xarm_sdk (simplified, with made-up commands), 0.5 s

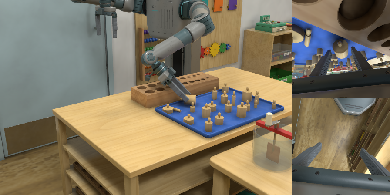R 510 -109 1017, 0 0 -100, 0 100 0, 128. L 621 556 811, -35 62 -71, -87 -49 0, 64. Base. Camera 1992 1497 1432, -70 -62 -35, -66 76 -1
right.set_servo_cartesian([510.4, -109.4, 1017.3, -180.0, -0.1, 180.0])
right.set_gripper_position(850)
left.set_servo_cartesian([621.1, 556.3, 811.4, 179.8, 45.1, -60.8])
left.set_gripper_position(425)
base.move(0.0, 0.0, 0.0)

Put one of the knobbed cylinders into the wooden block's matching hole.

right.set_servo_cartesian([510.6, -109.2, 1017.3, -180.0, -0.1, 180.0])
left.set_servo_cartesian([619.6, 559.0, 795.9, 180.0, 45.0, -60.8])
base.move(0.1, 0.2, 0.0)
